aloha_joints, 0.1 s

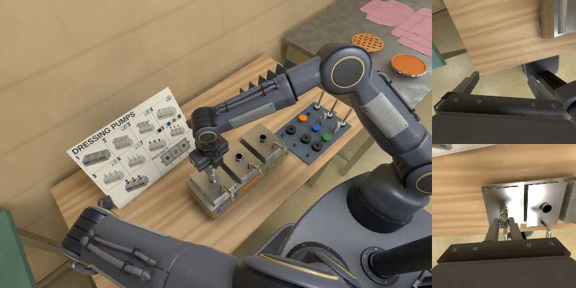R joints -34 63 14 68 -30 66 58, 464 151 222, 0 1 -100, 0 -100 -1, 22. L joints 9 9 -25 101 -14 61 -47, 359 448 303, 0 0 -100, -35 -94 0, 110. Torso joints 587. Base. Camera 157 346 906, 45 -32 -83, -64 -76 -5
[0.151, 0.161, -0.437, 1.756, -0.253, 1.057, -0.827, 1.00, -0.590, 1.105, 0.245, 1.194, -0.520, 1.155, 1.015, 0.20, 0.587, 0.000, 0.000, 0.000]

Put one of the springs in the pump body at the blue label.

[0.151, 0.161, -0.437, 1.756, -0.253, 1.057, -0.827, 1.00, -0.591, 1.107, 0.244, 1.199, -0.521, 1.148, 1.017, 0.00, 0.587, 0.000, 0.000, -0.001]
